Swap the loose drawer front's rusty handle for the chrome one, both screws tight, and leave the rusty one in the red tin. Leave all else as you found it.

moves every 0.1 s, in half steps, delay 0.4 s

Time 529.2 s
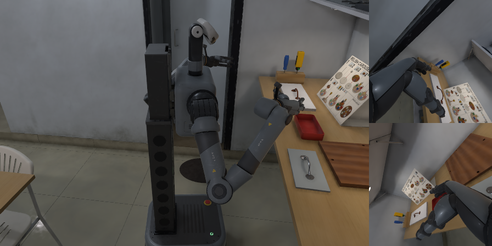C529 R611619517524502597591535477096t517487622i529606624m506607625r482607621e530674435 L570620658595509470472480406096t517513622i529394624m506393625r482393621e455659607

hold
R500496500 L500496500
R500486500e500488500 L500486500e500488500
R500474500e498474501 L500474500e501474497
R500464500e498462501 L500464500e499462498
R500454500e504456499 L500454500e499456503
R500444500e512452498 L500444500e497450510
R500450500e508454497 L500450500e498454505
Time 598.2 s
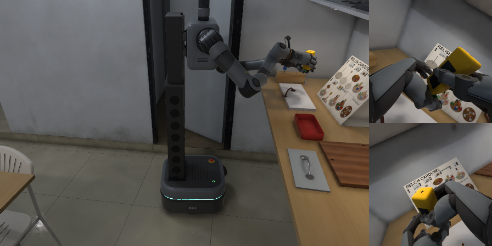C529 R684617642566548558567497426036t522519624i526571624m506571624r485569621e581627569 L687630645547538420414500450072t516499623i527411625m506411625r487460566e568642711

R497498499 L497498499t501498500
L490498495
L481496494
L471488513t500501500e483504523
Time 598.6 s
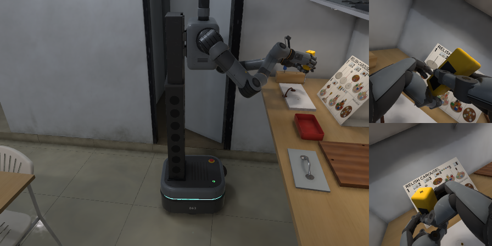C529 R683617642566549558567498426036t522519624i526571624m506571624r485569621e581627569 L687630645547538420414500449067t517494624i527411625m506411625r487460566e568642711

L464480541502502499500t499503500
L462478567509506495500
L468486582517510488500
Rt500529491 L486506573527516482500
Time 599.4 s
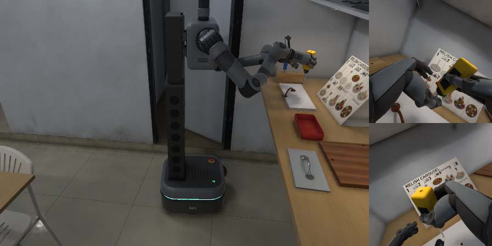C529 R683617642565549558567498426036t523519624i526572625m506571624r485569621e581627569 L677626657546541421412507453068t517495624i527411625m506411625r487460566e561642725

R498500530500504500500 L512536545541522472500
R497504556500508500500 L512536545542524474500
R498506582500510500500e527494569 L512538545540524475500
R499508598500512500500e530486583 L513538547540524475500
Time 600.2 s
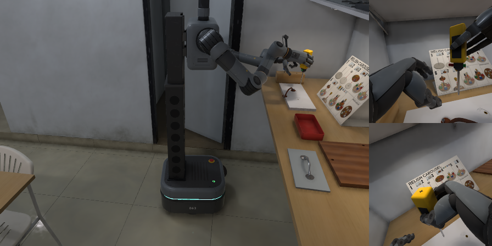C529 R683618656569549554563498422036t522519623i526572625m506571624r485569621e587626584 L682643680543569441419558508068t517495624i527411625m506411625r487460566e564621752

R499532504 L506540521524514485500
R499518496 L502546512512508491500
L501546502503502497500
L498536501502500499500
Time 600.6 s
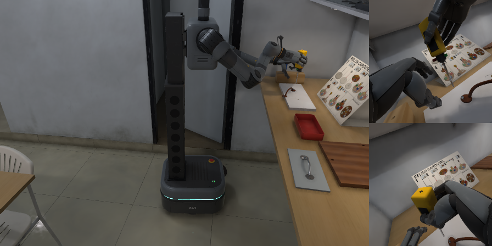C529 R683624670572549549558497419036t522519623i526572625m506571624r485569621e588625594 L685651689547575454433564536068t517495624i527411625m506411625r487460566e566617754

L497526499
L497518499
L499516498
L500516500
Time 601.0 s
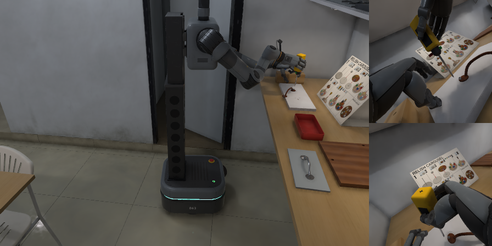C529 R683629671572549549558498418036t522519623i526572625m506571624r485569621e587626595 L686660692550576460440565548068t517495624i527411625m506411625r487460566e568620751

Lt501505500
Lt501506499
R504500499 L503514497t501508499
hold
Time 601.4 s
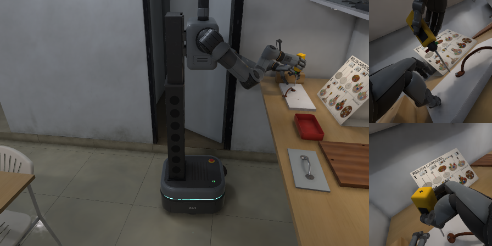C529 R683628671572549550558497418036t522519623i526572625m506571624r485569621e587626595 L685663692550577460441564548064t516492624i527411625m506411625r487460566e568621750

Lt500509500
R504500501 Lt501509500
Lt501510500
R504500501 Lt501510500
R503500501 Lt501511500
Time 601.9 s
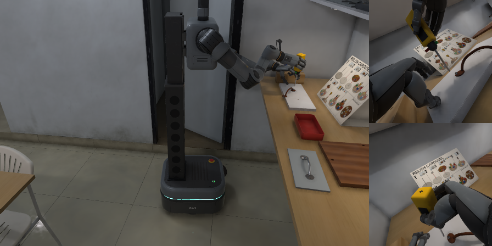C529 R683628671572549550558497418036t522519623i526572625m506571624r485569621e587626595 L685663692550577460440564549064t517492623i527411625m506411625r487460566e568621750

R503500501 Lt501511499
Lt501512499
R502502499498500501500 L500514500
R500502500494500502500 L500512500t501512499
R497502499492500503500 L500510500t501513499
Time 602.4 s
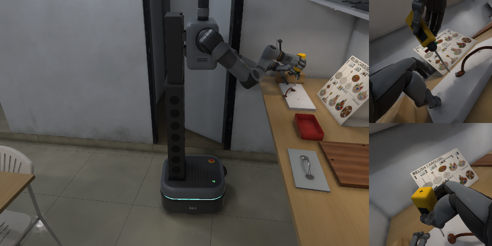C529 R683628671572549549558497418036t522519623i526572625m506571624r485569621e587626595 L686663692550577460440564549066t516493624i527411625m506411625r487460566e568621750

R496502499491500503500
R498502501492500503500
Lt501512498
R500500500
Lt502512498
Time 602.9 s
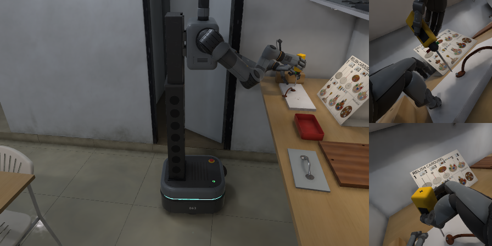C529 R683629670571553547558494419036t522519623i526572625m506571624r485569621e587625595 L686663692550577460441564549067t517495624i527411625m506411625r487460566e568621750

hold
hold
hold
R498500501 Lt502510499
hold
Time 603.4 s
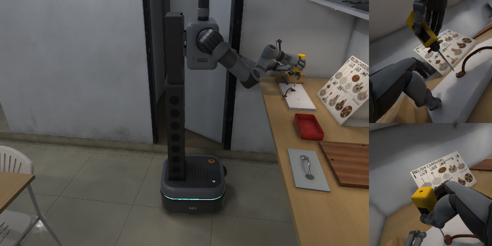C529 R683629670571554546558493419036t522519623i526572625m506571624r485569621e587625596 L686663692550577460441564549068t517496623i527411625m506411625r487460566e568621750

Lt502509499
R501498502 Lt502508499
hold
Lt502507499
R500504500
R499510498501500502500 Lt501507499
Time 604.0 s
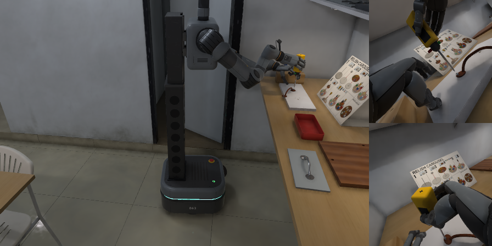C529 R682629670571554546558493419036t522519623i526572625m506571624r485569621e587625596 L686663692550577460441564549068t517495623i527411625m506411625r487460566e568621750

R499516498 Lt501508499
R502516499t500529492m500490496
R500514500
R500516500
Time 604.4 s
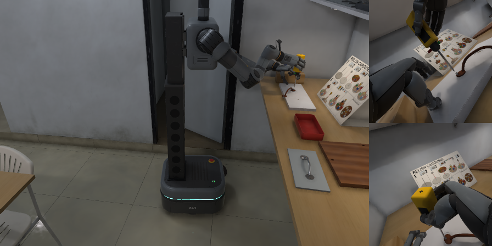C529 R682631671570554546558494419036t522519623i526572625m506571624r485569621e587626596 L686663692550577460441564549067t517494623i527411625m506411625r487460566e568621750

R500520500 Lt501509499
R502524499499502503500
R504524499
R504524499
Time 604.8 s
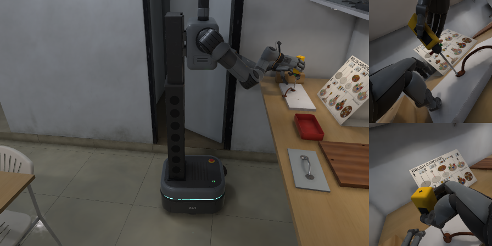C529 R682632671571553546558494419036t522519624i526572625m506571624r485569621e586626596 L686663692550577460441564549067t517495622i527411625m506411625r487460566e568621750

R504524499499500504500
hold
R506524498 Lt500508499
hold
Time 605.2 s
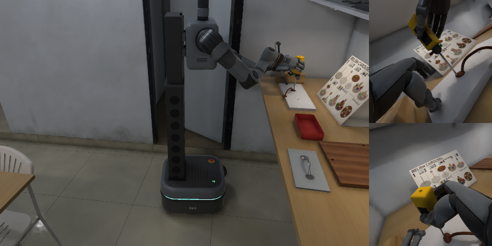C529 R682633671572553546557493418036t523519624i526572625m506570624r485569621e586626596 L685663692551576460441564549068t517496622i527411625m506411625r487460566e568621750

Lt500509499
hold
R504520499
R504516499e503496497 Lt500509499
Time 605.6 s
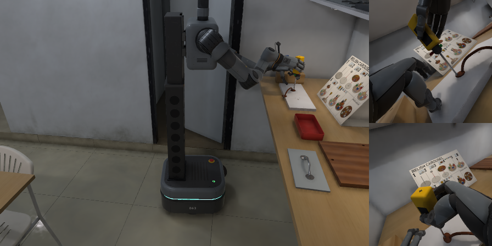C529 R682633671572553546558493419036t523519624i526572625m506570624r485569621e586627596 L685663692551576460441564549069t517496622i527411625m506411625r487460566e568621750

R504510499
R504504499
R504500501t498529492i499482495r500497500 Lt500509499
R503496501501498502500
